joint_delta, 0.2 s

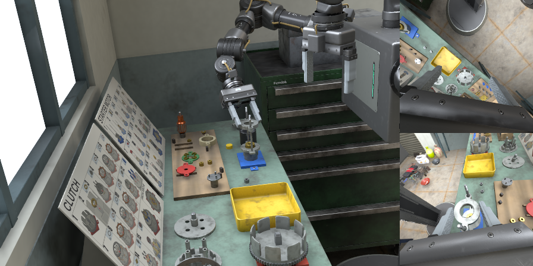R joints 111 42 -124 114 -18 31 -109, 453 -103 939, -20 75 -63, 97 26 0, 58. L joints 162 41 -113 130 -78 58 -157, 320 270 1160, 0 0 -100, -47 88 0, 110. Torso joints 636. Base. Camera 638 1266 1490, -2 -92 -39, -99 6 -10

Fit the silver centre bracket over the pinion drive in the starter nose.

R452493484487513473459490 B500500500
